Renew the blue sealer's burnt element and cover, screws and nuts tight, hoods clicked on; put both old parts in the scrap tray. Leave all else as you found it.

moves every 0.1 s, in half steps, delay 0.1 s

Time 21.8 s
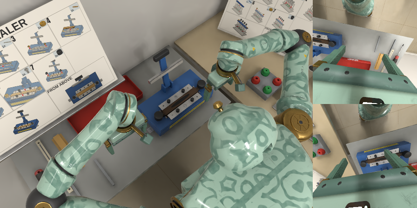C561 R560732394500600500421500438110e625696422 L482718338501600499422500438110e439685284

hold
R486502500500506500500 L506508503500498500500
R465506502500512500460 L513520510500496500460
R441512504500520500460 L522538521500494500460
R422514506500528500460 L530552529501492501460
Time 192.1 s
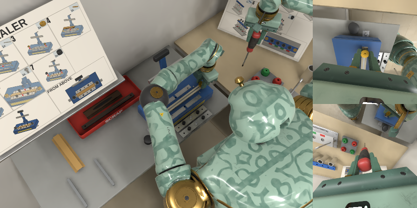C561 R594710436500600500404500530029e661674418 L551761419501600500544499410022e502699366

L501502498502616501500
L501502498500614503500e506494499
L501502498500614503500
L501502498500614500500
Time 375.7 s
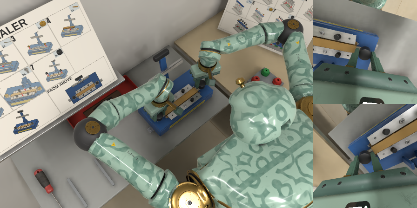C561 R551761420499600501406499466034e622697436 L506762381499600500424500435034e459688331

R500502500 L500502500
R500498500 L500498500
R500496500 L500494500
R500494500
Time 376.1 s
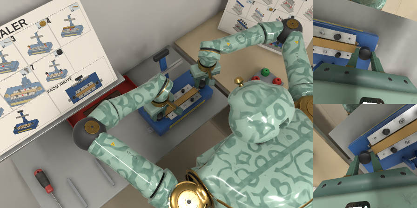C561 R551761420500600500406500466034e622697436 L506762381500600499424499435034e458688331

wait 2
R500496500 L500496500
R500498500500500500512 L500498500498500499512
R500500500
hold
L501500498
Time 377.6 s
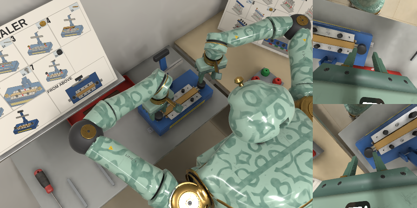C561 R556748419499600500406500466046e628690435 L505751377500600499424500435046e457682325

R572444479 L483450416
R554458485 L484452419
R533474491 L485458430
R517488496 L490470450
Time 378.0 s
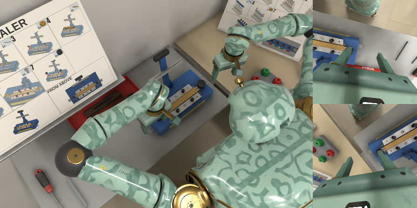C561 R570737416498600501406499466075e642686431 L502741360501600500424500435075e452678308

L494482469
L497492485499500502500
hold
hold
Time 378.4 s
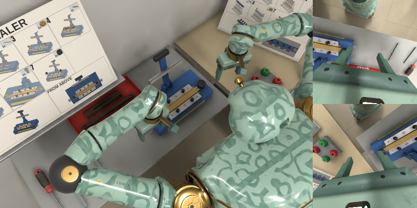C561 R572736415499600500406499466075e644686431 L500736353500600500424500435075e451677300

hold
hold
hold
hold
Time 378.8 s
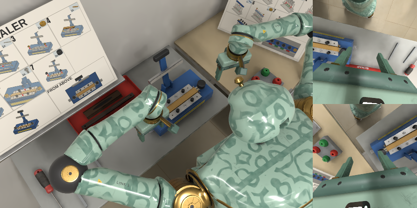C561 R572736415499600500406499466075e643686431 L500736353500600499424500435075e451677300

hold
hold
hold
hold
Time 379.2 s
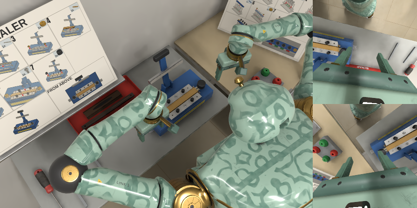C561 R572736415499600500406499466075e643686431 L500736353500600499424500435075e451677300

done
